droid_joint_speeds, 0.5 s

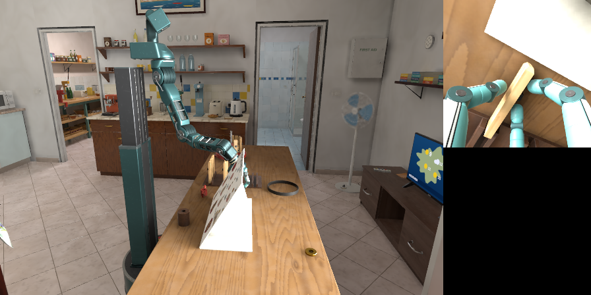R joints 34 22 69 25 -58 142, 501 -233 24, 0 2 -100, -100 4 0, 35, tips 0 -26 152, 22 13 153, -23 13 152. Torso joints 798. Base. Camera 530 -1554 635, -8 96 -28, 100 8 0

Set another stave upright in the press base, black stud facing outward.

[0.00, 0.00, 0.00, 0.00, 0.00, 0.00, 0.88, 0.000, 0.017, 0.000, -0.017, -0.010, 0.000, 0.013, -0.008, 0.000, 0.000, 0.000, 0.000, 0.000]
